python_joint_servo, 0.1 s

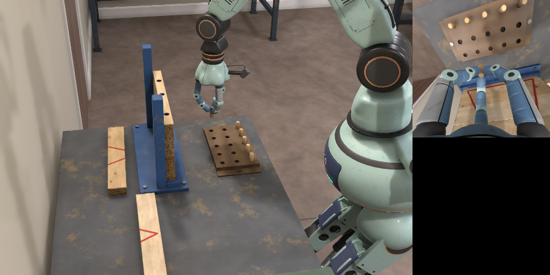R joints 22 23 118 6 32 -81, 378 -157 131, 0 0 -100, 58 82 0, 7, tips 0 -11 145, 10 6 145, -10 6 145. Torso joints 270. Base. Camera 422 1109 876, -2 -83 -56, -100 2 1
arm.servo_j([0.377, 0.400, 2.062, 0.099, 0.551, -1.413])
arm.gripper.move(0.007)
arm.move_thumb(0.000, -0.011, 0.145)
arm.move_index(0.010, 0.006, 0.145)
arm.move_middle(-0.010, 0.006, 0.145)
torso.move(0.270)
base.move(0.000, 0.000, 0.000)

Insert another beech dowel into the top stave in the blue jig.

arm.servo_j([0.276, 0.345, 1.994, 0.077, 0.670, -1.288])
arm.gripper.move(0.000)
arm.move_thumb(0.000, -0.002, 0.141)
arm.move_index(-0.002, -0.001, 0.138)
arm.move_middle(0.002, -0.002, 0.138)
